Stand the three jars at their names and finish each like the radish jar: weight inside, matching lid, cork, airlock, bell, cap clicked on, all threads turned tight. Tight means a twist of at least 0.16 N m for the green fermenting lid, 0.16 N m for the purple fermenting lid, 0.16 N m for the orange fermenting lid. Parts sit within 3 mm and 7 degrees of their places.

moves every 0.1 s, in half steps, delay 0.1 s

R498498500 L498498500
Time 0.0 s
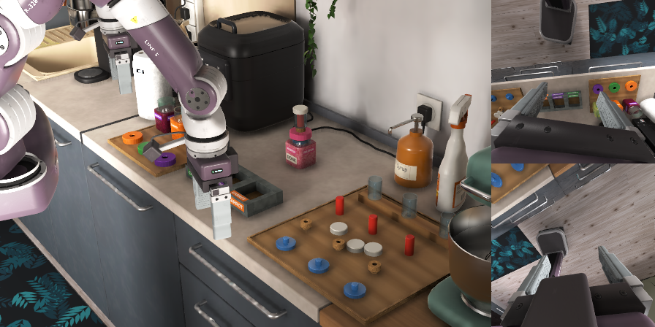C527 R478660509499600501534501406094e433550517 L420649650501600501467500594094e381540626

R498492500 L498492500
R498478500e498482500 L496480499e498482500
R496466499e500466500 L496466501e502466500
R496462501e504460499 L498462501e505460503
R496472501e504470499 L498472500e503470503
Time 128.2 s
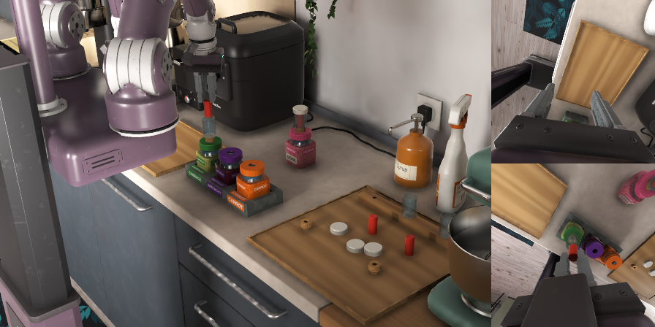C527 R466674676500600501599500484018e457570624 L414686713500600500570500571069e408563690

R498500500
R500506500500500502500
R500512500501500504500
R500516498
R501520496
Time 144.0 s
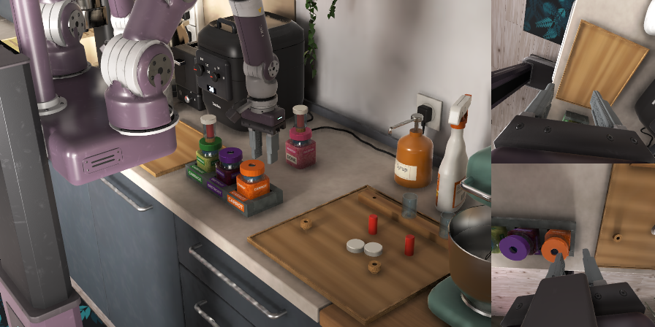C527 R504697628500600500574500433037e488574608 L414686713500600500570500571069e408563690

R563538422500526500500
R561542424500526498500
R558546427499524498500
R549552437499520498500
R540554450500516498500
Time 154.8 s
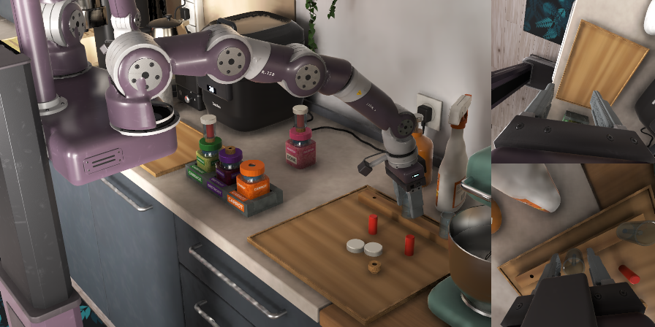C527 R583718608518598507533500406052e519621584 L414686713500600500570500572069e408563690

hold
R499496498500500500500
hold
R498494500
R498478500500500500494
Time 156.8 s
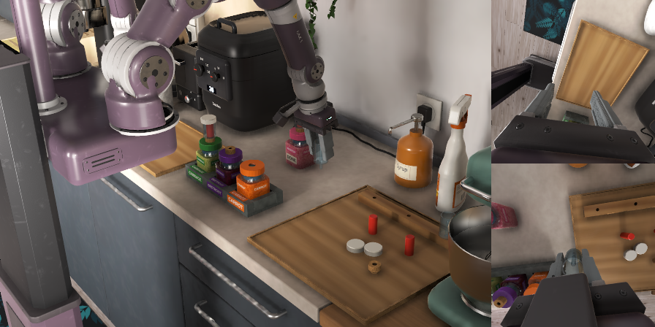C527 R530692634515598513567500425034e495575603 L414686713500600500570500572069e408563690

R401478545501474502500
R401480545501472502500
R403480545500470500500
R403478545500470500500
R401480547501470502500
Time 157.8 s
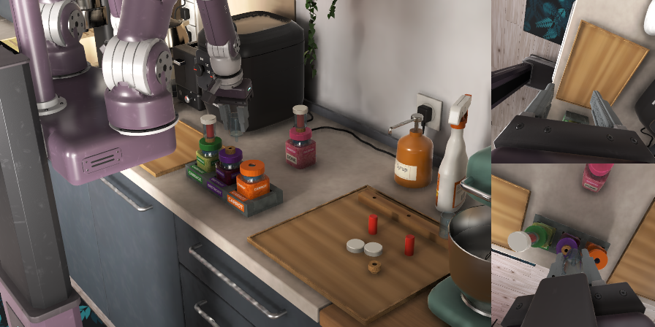C527 R482685658507598518594500466034e467567616 L414686713500600500570500572069e408563690

R482514506502494500500
hold
hold
hold
hold
R502504499
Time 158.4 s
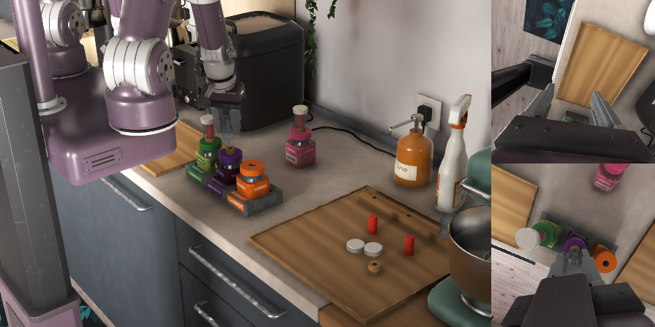C527 R480687659506598519595500468034e466569617 L414686713500600500570500571069e408563690

R504512499
R502514499
R500512498
R500514498
R499516496
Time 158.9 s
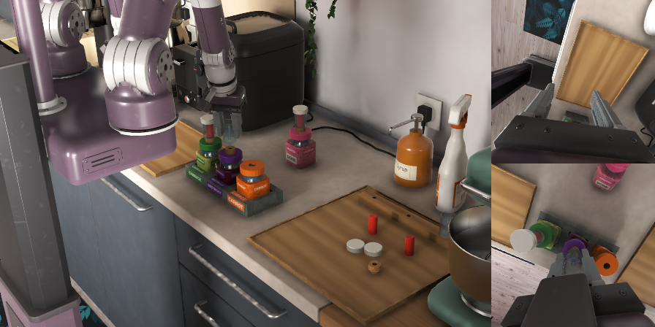C527 R480691659506598519595500468034e467572619 L414686713500600500570500572069e408563690

R499518496
R500516498
R500510498
R500504498
R499502498
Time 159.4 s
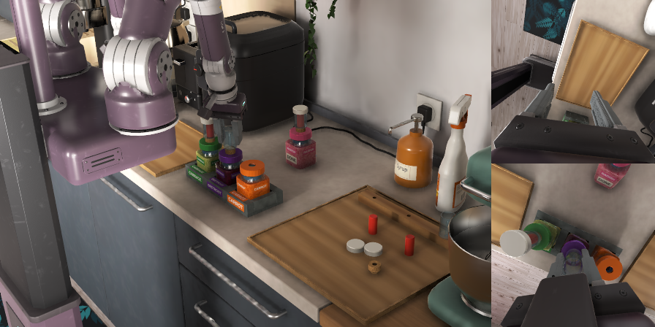C527 R480695659506598519595500468034e467575620 L414686713500600500570500572069e408563690

R499500498
hold
hold
R499500498500500500510
hold
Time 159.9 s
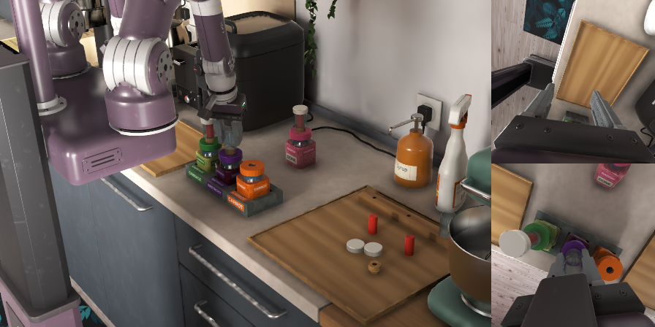C527 R480695659506598519595500468034e467575620 L414686713500600500570500572069e408563690

hold
hold
R501486496
R501466496
R499446496
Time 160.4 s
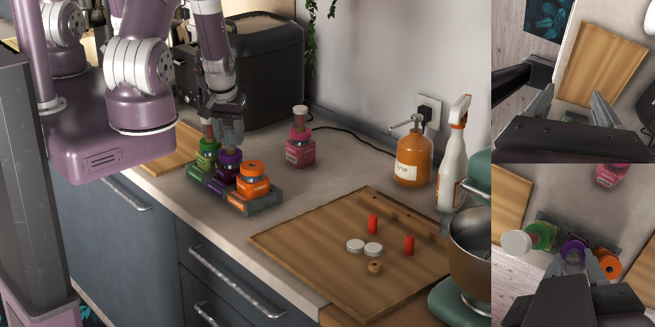C527 R480692659506598519595500468044e467573619 L414686713500600500570500572069e408563690

R499432496
R513436487498506500500
R541454466496514501500
R565480449495520503500
R581506441495526503500
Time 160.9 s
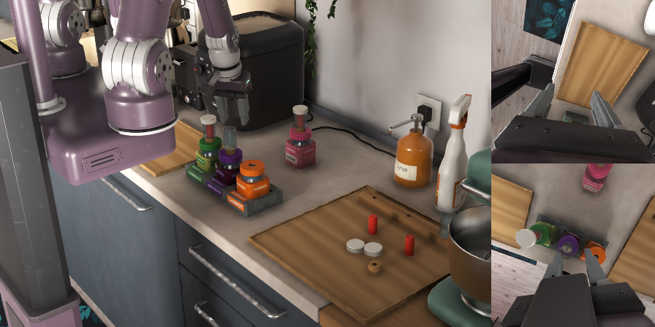C527 R486679655507598517592500462044e467563613 L414686713500600500570500572069e408563690

R587524436493530503494
R587530434493530503500
R585532433495530503500
R585534433496530501500
R583536433494530501500
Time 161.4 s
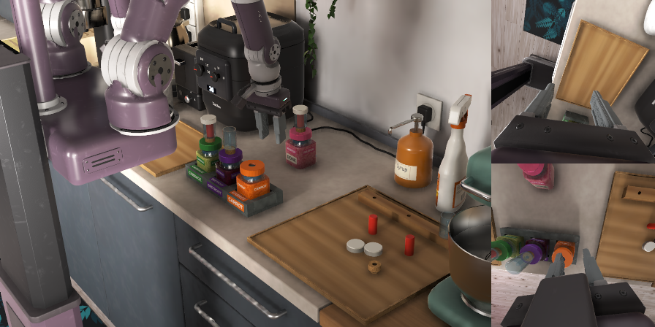C527 R511687637507599510577501436038e486568606 L414686713500600500570500571069e408563690

R585534433495530503500
R585534433495530503500
R585534433495528503500
R583536433495528503500
R585534433495526503500
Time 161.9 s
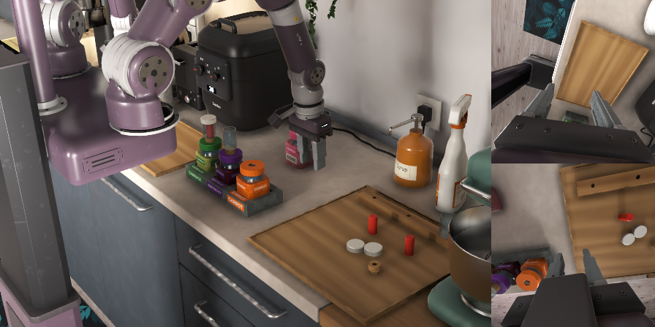C527 R533697620505600504557501418038e502578597 L414686713500600500570500572069e408563690

R583536433495526503500
R583536435497524503500
R580536438497522503500
R575538441497520503500
R560536452498518501500
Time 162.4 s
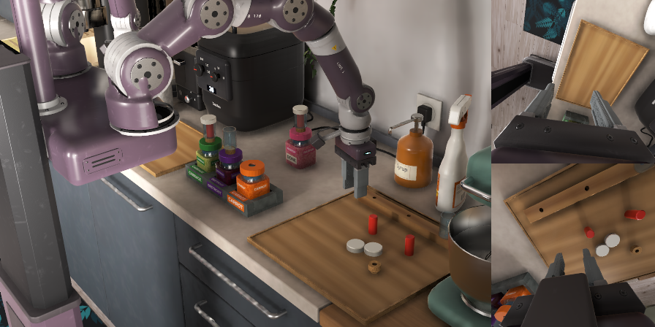C527 R555706604500600501539501408038e515593587 L414686713500600500570500572069e408563690

R541530466498512500500
R521520480498506500500
hold
hold
R500498500
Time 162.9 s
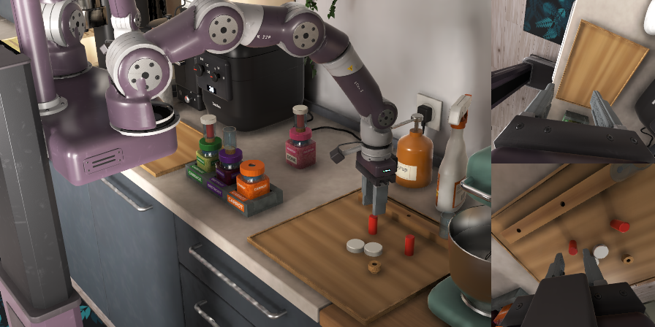C527 R560711599499600500533500406038e518600584 L414686713500600500570500572069e408563690

hold
hold
R499512498500500498500
R499524498
R498526500
R498522500
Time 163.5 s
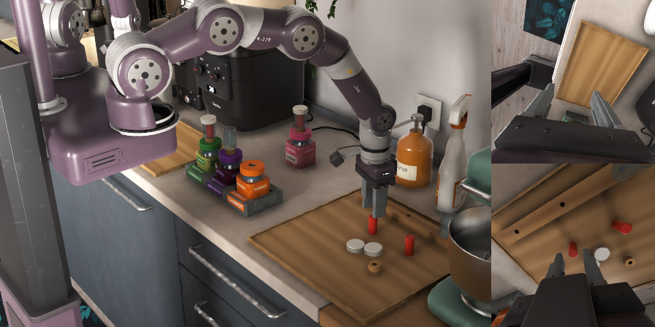C527 R560715599500600500533500406038e518604584 L414686713500600500570500572069e408563690

R499512498
hold
hold
R498498500500500500478
R498498500
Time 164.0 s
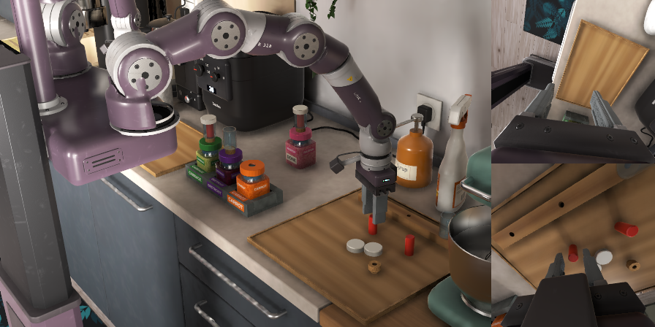C527 R561717599500600500533500406038e518606584 L414686713500600500570500572069e408563690

hold
hold
R496496499
R491482502500498500500
R483464510500494498500
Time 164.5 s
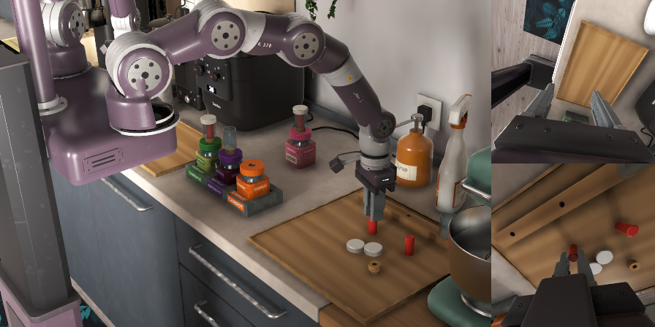C527 R560717599500600500533500406019e518604584 L415686713500600500570500572069e408563690

R459450527500486498500
R432448546500480500500
R420448555500476502500
R417448557500474502500
R417450557500474502500
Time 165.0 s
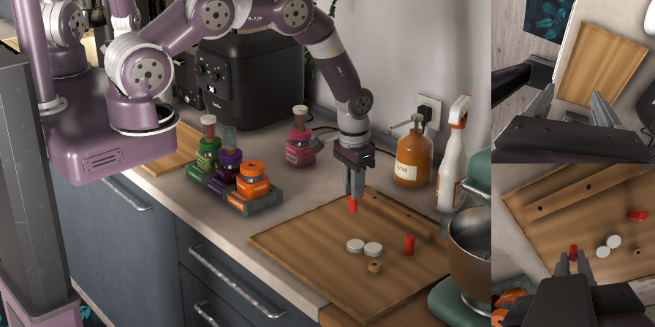C527 R546704610501600500548499412019e509586593 L414686713500600500570500572069e408563690

R417450557500474502500
R417450557500474502500
R417450557501474502500
R417450557501474502500
R417452557500474502500
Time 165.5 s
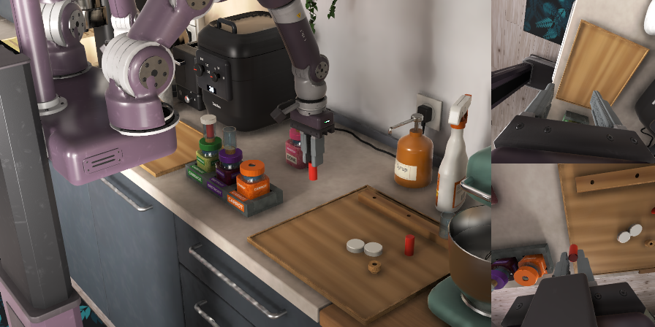C527 R524690626501600500568499427019e494572602 L414686713500600500570500572069e408563690

R417452557500474502500
R417450557501474502500
R417450557501474502500
R417450557500474502500
R415452556500474502500
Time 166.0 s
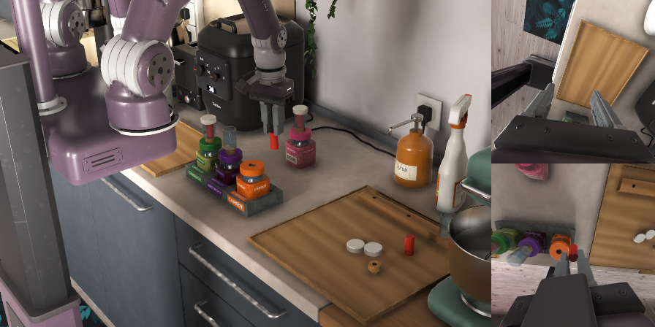C527 R502678641501600500584499445019e478562609 L414686713500600500570500572069e408563690

R415458556501474502500
R417472557501474502500
R424488552500476502500
R449508535500484502500
R474524516502492500500
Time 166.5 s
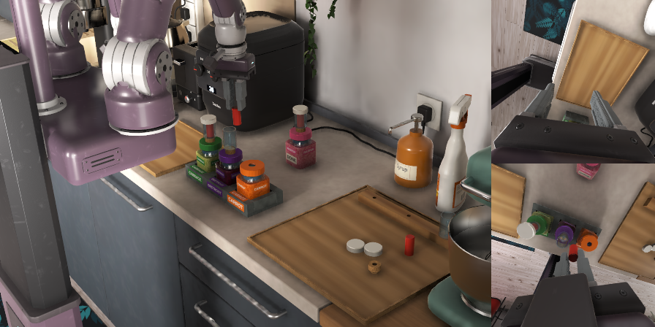C527 R483670655501600500593499464019e467559613 L414686713500600500570500572069e408563690

R488518506502496500500
R496506499
hold
hold
R499502498501500504500
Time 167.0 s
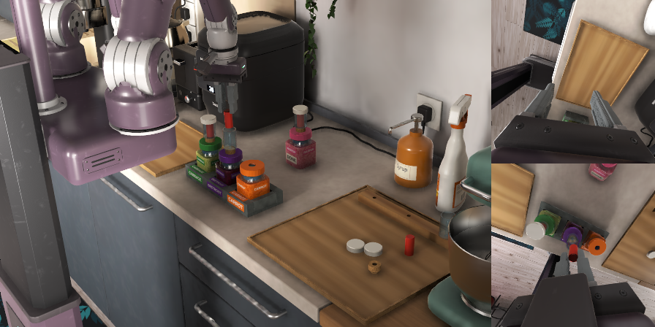C527 R480674658501600500595500468019e465562616 L414686713500600500570500571069e408563690

R500508498503500507500
R500514498503500505500
R500518498
R499526498
R499532498
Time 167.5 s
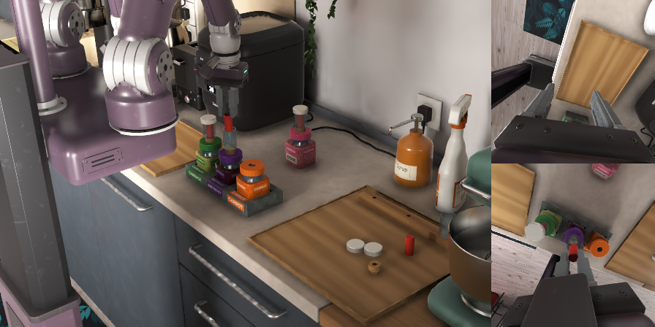C527 R480678658497600502595503468019e467565617 L414686713500600500570500572069e408563690

R499532496
R500528498
R500520498
R499510496
hold
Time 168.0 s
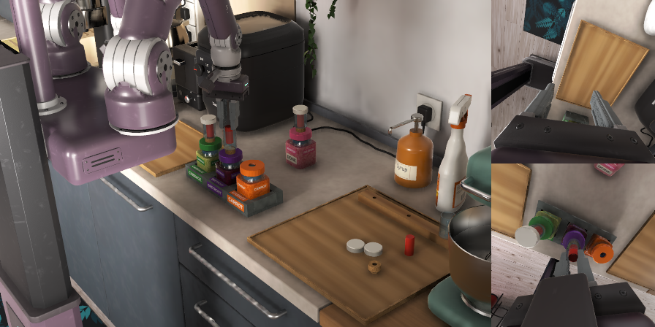C527 R480685658497600502595503468019e468570620 L414686713500600500570500572069e408563690

R499500496
hold
hold
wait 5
R501498496500500500506
hold
